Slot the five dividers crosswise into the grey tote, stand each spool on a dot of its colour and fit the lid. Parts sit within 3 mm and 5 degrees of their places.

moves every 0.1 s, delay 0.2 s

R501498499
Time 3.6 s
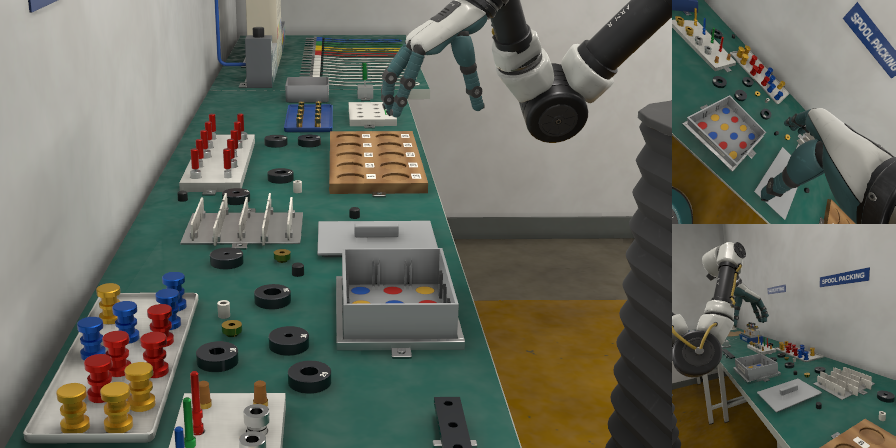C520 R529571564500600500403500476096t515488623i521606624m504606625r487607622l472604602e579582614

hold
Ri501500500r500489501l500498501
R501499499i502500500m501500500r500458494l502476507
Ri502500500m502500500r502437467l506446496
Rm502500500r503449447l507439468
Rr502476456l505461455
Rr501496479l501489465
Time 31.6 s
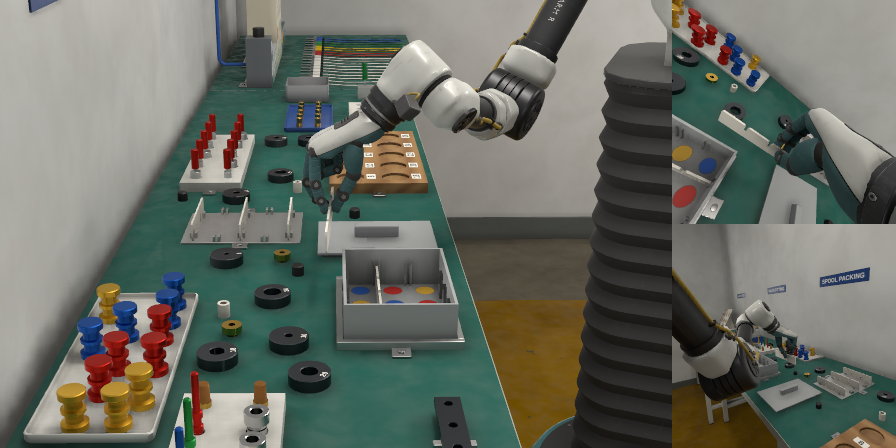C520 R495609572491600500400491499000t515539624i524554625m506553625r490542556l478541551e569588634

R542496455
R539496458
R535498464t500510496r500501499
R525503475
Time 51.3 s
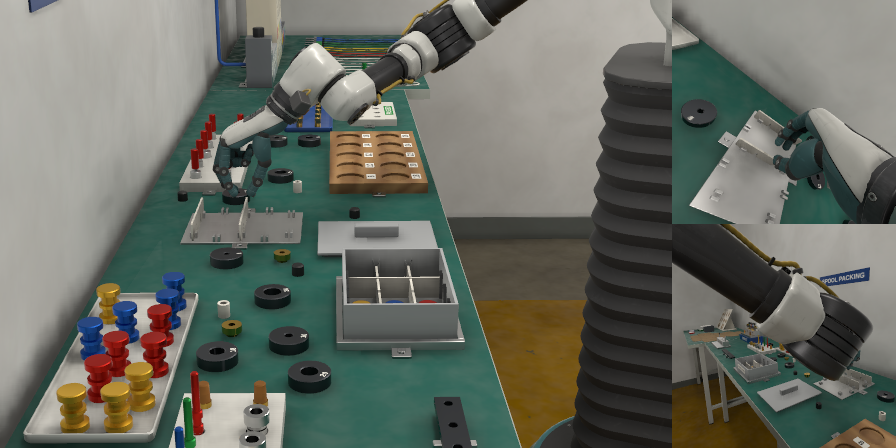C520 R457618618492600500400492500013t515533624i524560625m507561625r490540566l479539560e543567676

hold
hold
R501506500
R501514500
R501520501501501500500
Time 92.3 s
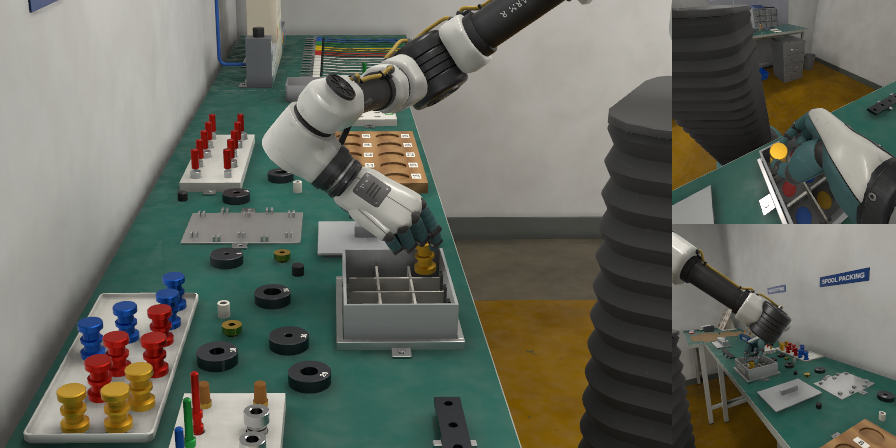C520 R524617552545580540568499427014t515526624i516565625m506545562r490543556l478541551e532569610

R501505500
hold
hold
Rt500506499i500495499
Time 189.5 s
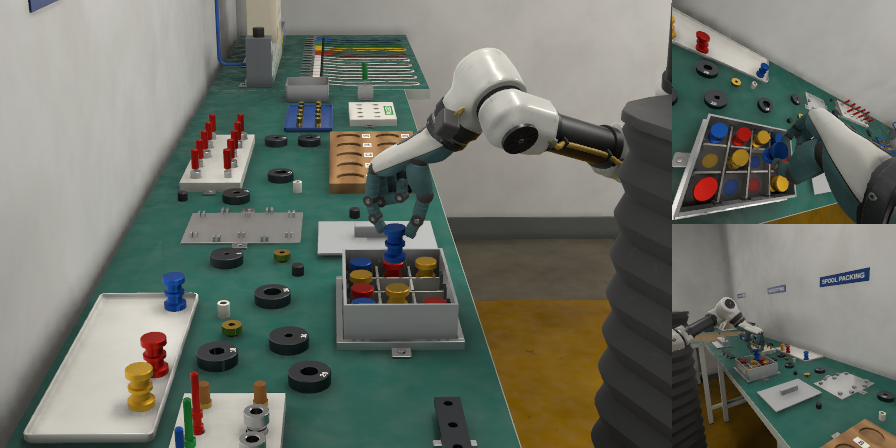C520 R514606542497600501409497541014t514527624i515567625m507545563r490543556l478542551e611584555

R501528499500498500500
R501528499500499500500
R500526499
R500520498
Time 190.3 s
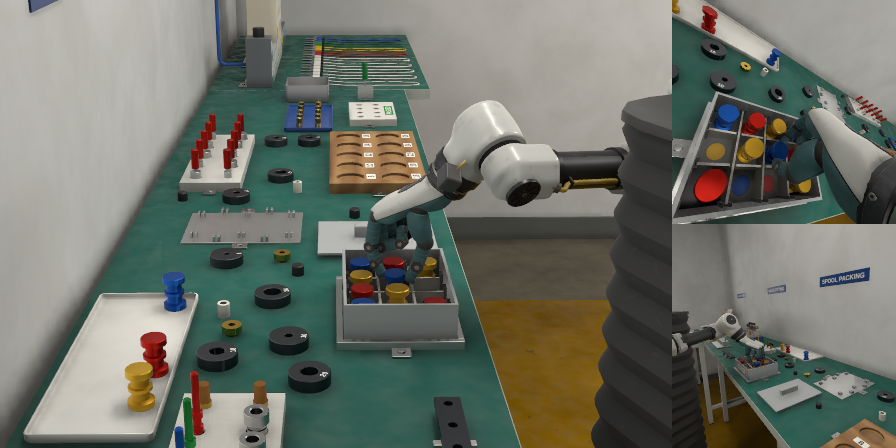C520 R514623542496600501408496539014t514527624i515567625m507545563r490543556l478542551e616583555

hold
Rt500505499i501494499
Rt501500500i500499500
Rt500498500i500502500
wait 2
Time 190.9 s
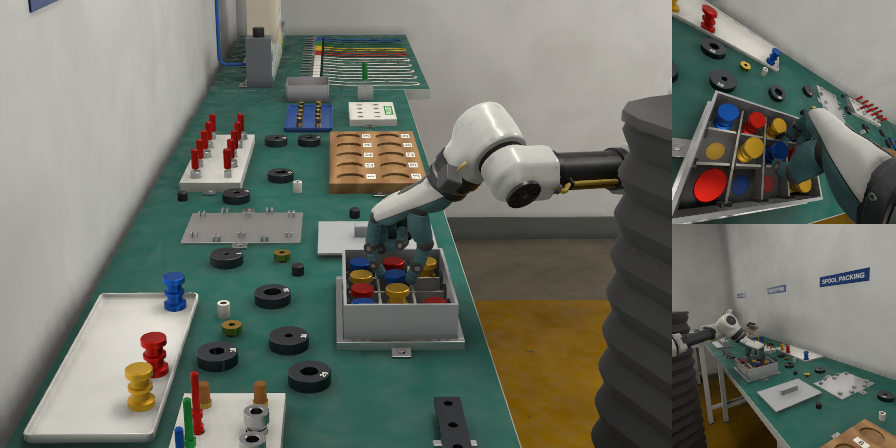C520 R514623543496600501408496538015t514527624i515568625m507545563r490543556l478542551e616583555

hold
R500494499
R500486498
R494477495500498500500
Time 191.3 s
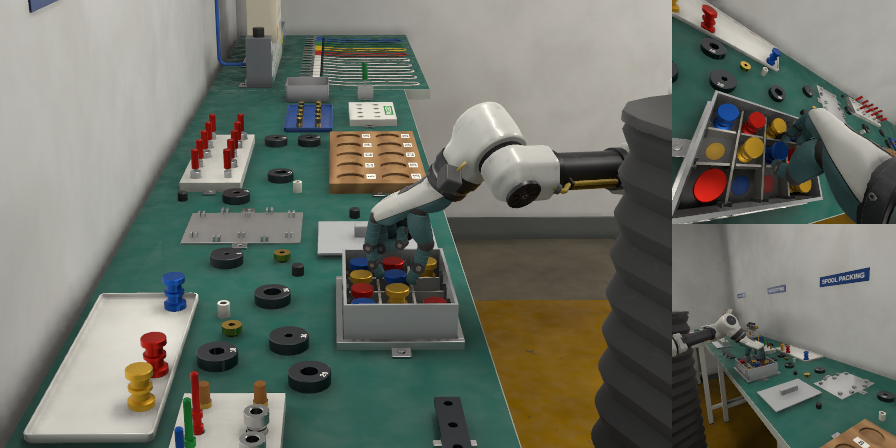C520 R514623543496600501408496538017t514525624i515570625m507545563r490543556l478542551e616583555

R483472489499494500500t500499500m500499503r500498502l500499502
R469475481498489500500i500501500m500500506r500499504l500499503
R457485473497485501500t500498500m500500506r500498507l501497504
R451494469496483501500m500500504l501499505
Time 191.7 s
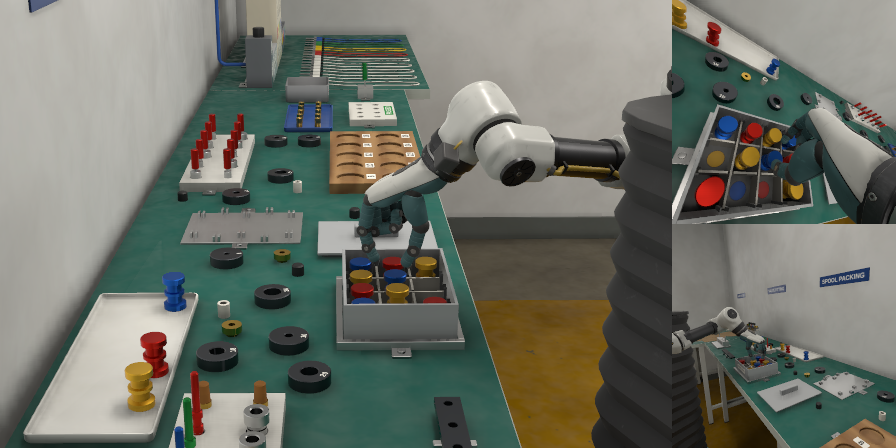C520 R511615540496600500406496534017t514525624i515570625m507545565r490542557l478541552e613583555

R448497467495482501500m500500502r500500504
R448496468495481500500m500500502r500500502l501500503
R448497468496481500500m500500502r500500502l500500502
R449497468496481500500m500500502r500500502l500500502
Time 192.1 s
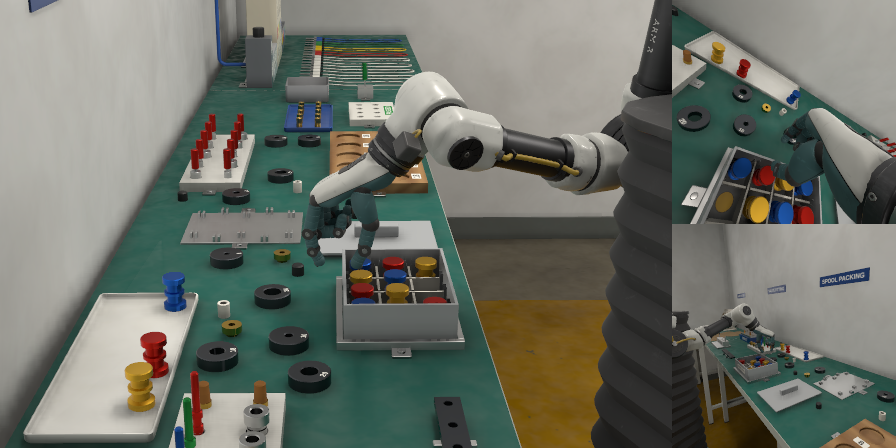C520 R493612529496600494401497513019t514523624i515571625m507545570r490541563l478540557e596586551

R448497467496482501500m500500502r500500502
R449496468496482500500r500499501
R448497468495481500500m499500502
R448497468495481499500
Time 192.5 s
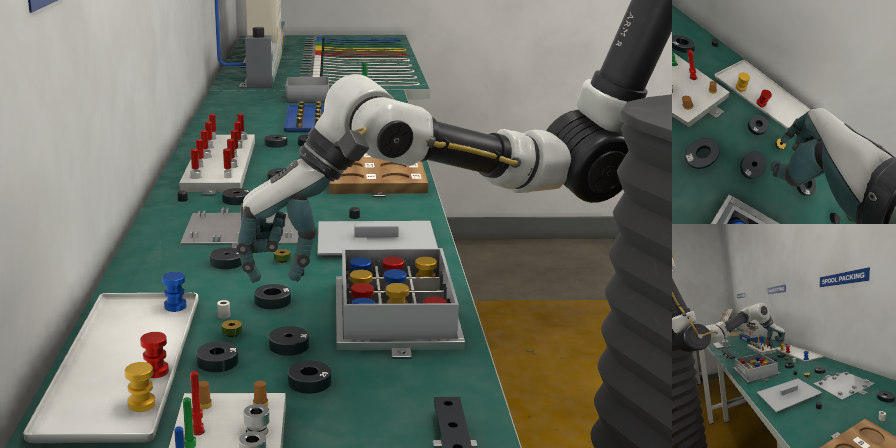C520 R473612517499599488401497489019t514523624i515571625m507544572r490541566l478539559e576584545

R448497468496481499500
R451497469496483499500m500499501
R456498472496484500500
R466501477497488500500
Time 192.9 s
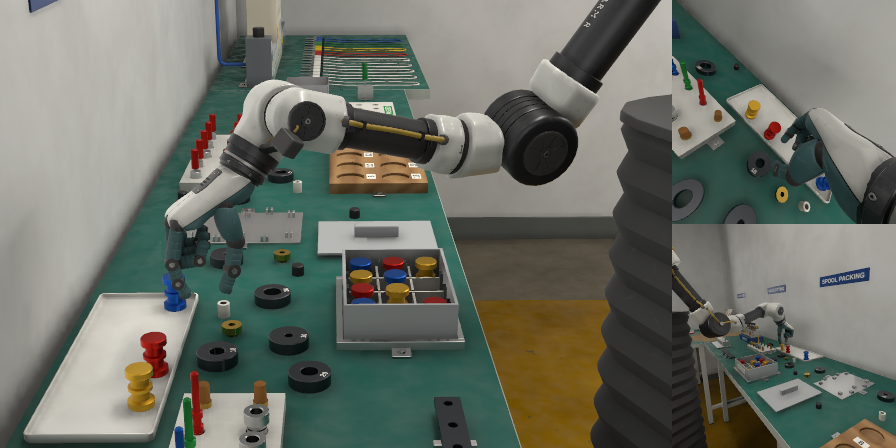C520 R453611506504599483406498465019t514523624i515571625m506544573r490540566l478539559e555575537

R479505485498492500500
R491509492499496500500
R498508498
R500504499
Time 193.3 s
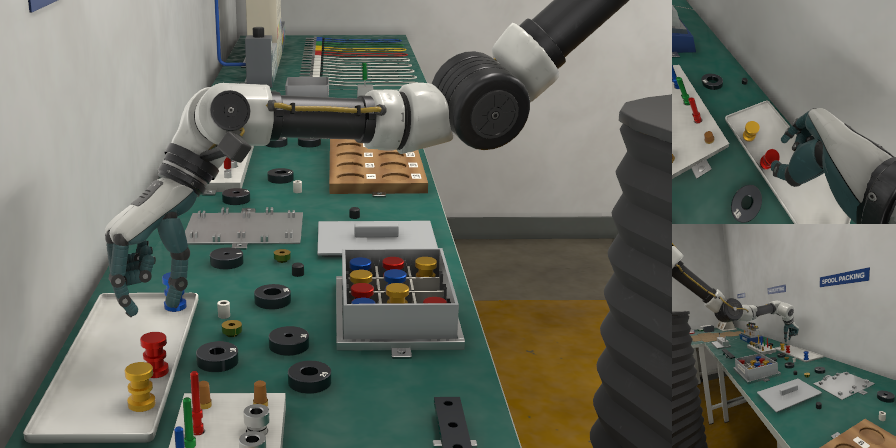C520 R441613498508598481412497452019t514523624i515571625m506543574r490540566l478539559e538561529

hold
hold
hold
hold
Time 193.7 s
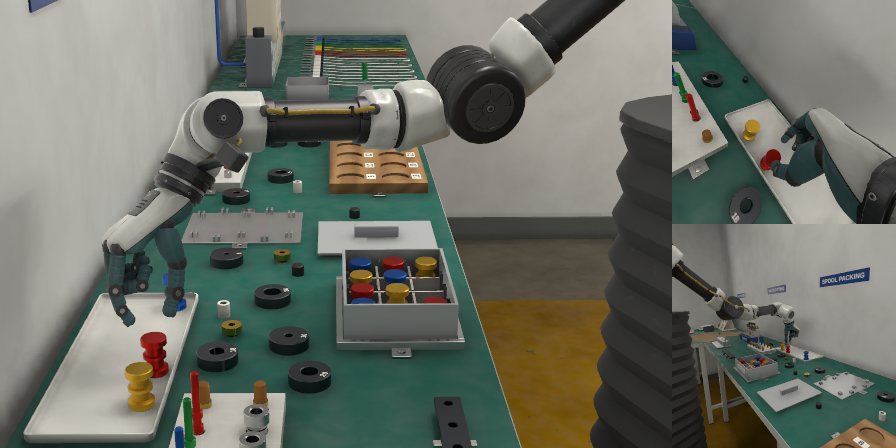C520 R441615498508598480413497451019t514523624i515571625m506543574r490540566l478539559e536559528

hold
R503498500
R504497500
hold
R502498500
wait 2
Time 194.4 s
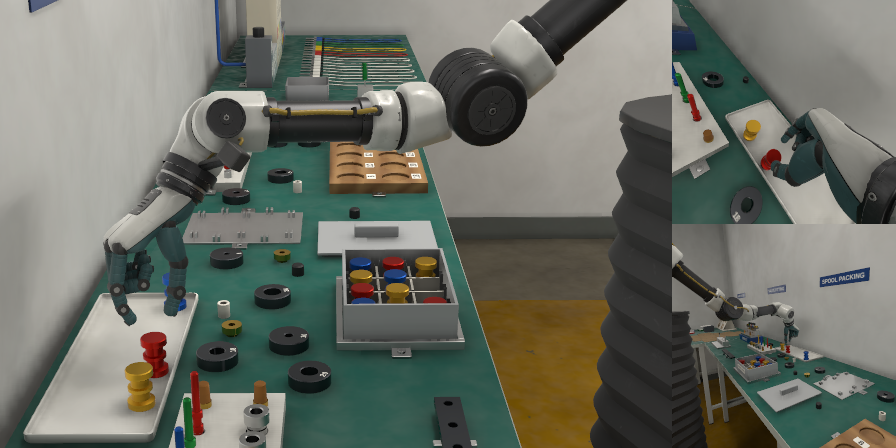C520 R441614498507598480413497451019t514523624i515571625m506543574r490540566l478539559e537560528

R502506500t501496500i500503500
R502513500
R502519500
R501518499
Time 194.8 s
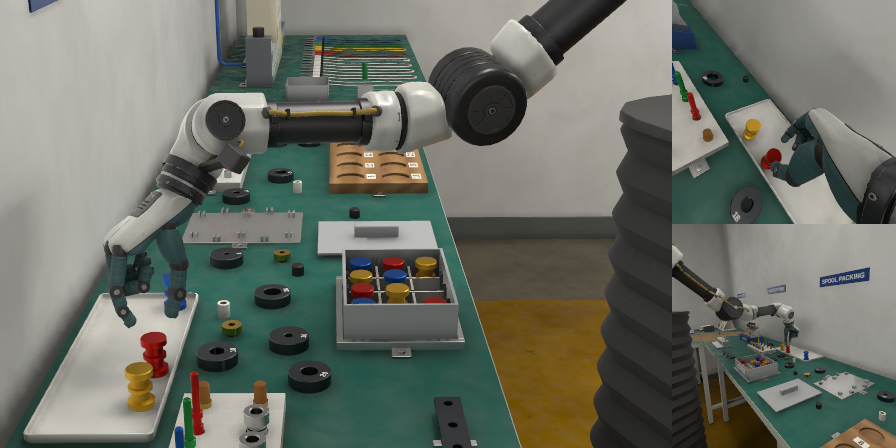C520 R441616498508598480413497451021t515522624i515572625m506543574r490540566l478539559e537560528

R501512499
hold
hold
hold
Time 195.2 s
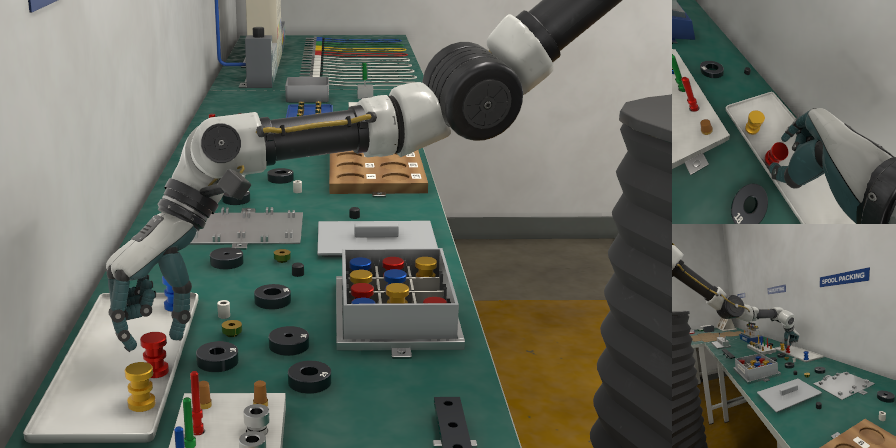C520 R441623498508598480413497451024t515520624i515574625m506543574r490540566l478539559e535558527

Rt500504500i500496500
hold
Ri500496500
Rt500503500i500496500
Rt500503501i500496500
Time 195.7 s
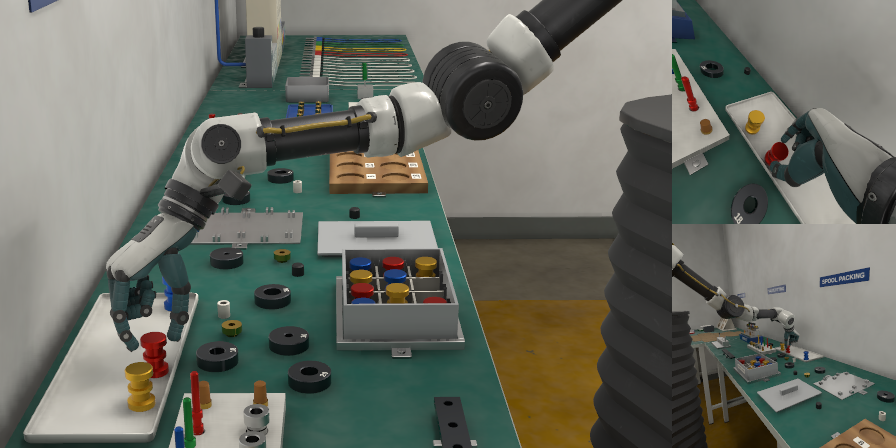C520 R441623498508598480413497451019t515523624i515571625m506543574r490540566l478539559e535558527

Ri500496500
Rt500503500i500495500
Rt500502499i500497499
Rt500506498i501494498m500500498r500500499l501500499
Rt500511497i501490497m500500497r500500497l501500497
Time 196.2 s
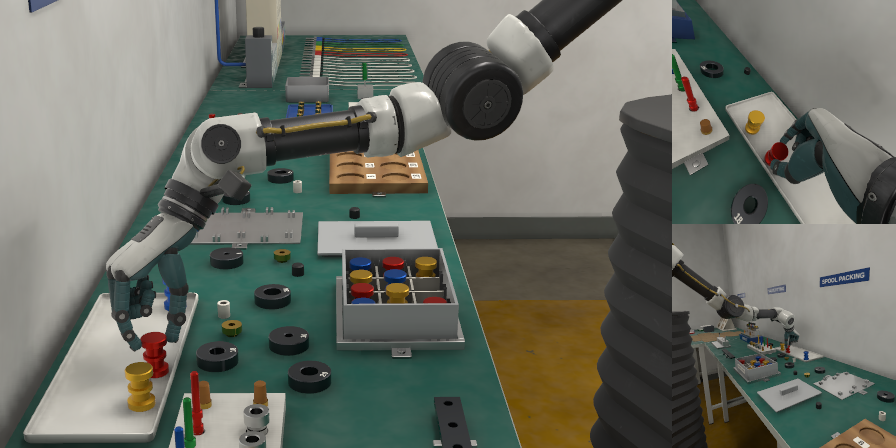C520 R441623498508598480413497451015t515525625i515567626m506543574r490540566l478539559e535558527

R502496499m500500497
R502488499t501511498i501490498m500500497r500500497
R503478500500499500500m500500497r500500497l501500498
R510470505500495500500m500500497l501501498
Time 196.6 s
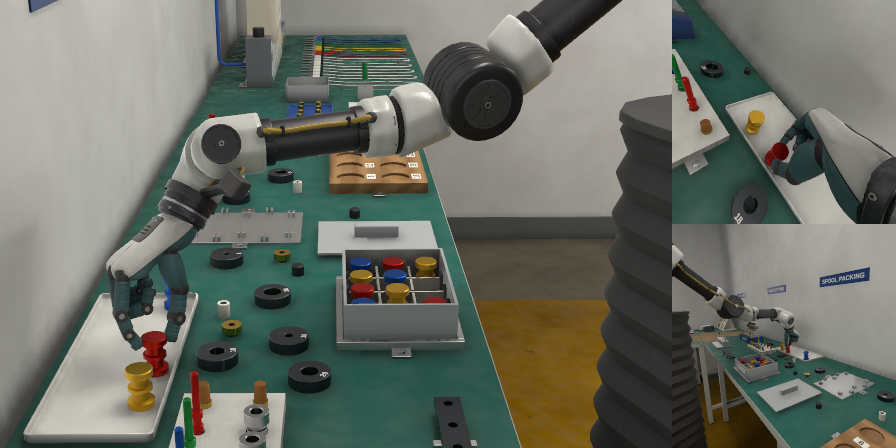C520 R441622498508598480413497451014t515526624i515566625m506543571r490540563l479539557e535558527

R520468511500490500500m500500497r500500497l500501498
R532475517500484500500
R539483519500480500500m500500497r500501497l500500498
R542489521500478499500
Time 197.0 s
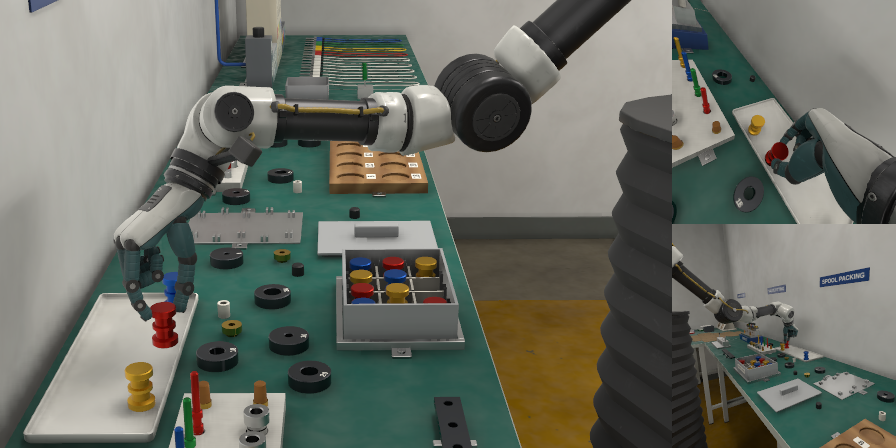C520 R446613500509598481417497445014t515526624i515567625m506543567r490540560l479540554e539562531

R542491521500477499500m500500497r500501498l500501498
R542491522500477499500
R543491522500477500500
R543491522500478500500m500501499r500501499l500501499
